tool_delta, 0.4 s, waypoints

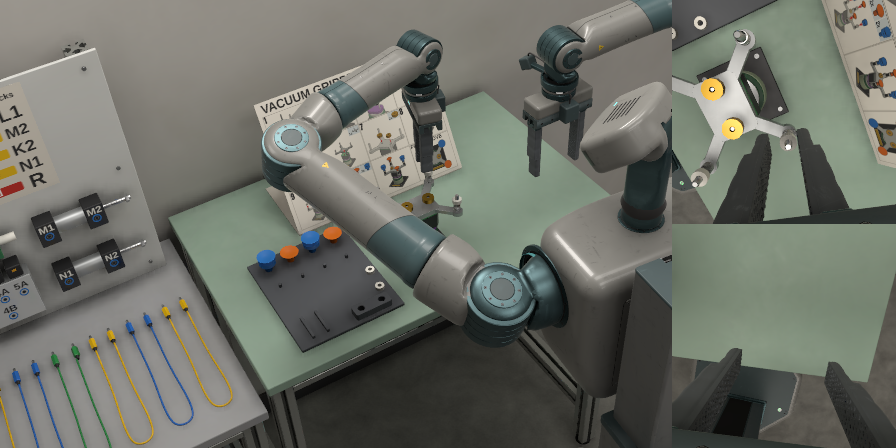R 312 1177 1439, 0 100 0, 89 0 45, 84. L 54 1176 1474, 0 100 0, -21 0 98, 27. Base. Camera 1355, -7 67 74, 99 11 0

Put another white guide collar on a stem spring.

R500499500500500500500 L582442483500500520503 B500500500
